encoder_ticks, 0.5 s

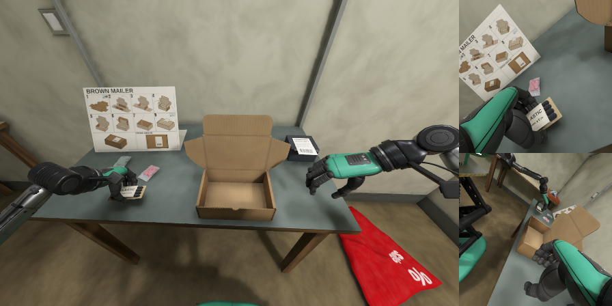R joints 17 62 -2 116 104 -82 -52, 400 -241 942, 1 13 -99, 16 98 13, 45, tips 15 17 124, 21 76 125, 4 76 125, -13 77 122, -28 80 109. L joints -10 53 15 125 43 -70 24, 438 365 856, -1 -1 -100, -100 -6 1, 47, tips 15 -15 124, 20 -77 125, 4 -76 125, -12 -75 121, -28 -90 109. Torso joints 239. Base. Camera 146 4 1298, 75 4 -66, 4 -100 -1
2245,2757,2023,3367,3230,1114,1461,45,15,17,124,21,76,125,4,76,125,-13,77,122,-28,80,109,1931,2652,2220,3467,2536,1247,2323,47,15,-15,124,20,-77,125,4,-76,125,-12,-75,121,-28,-90,109,239,0,0,2048

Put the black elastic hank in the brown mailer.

2244,2757,2023,3367,3230,1114,1461,45,15,16,124,21,76,125,4,77,125,-13,77,122,-28,80,109,2152,2638,1997,3552,2491,1146,2439,32,16,-27,122,21,-70,124,4,-72,124,-12,-74,121,-28,-90,109,239,0,0,2048
